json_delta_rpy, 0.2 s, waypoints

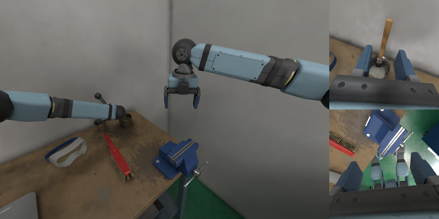R 588 -44 315, 0 0 -100, 0 -100 0, 94. L 794 398 146, 48 84 -26, 87 -50 0, 45. Camera 157 3 550, 85 3 -52, 3 -100 0

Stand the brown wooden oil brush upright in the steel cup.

{"right": {"position": {"x": -0.1, "y": 0.0, "z": -0.3}}, "left": {"position": {"x": -18.7, "y": -32.3, "z": 22.4}}}
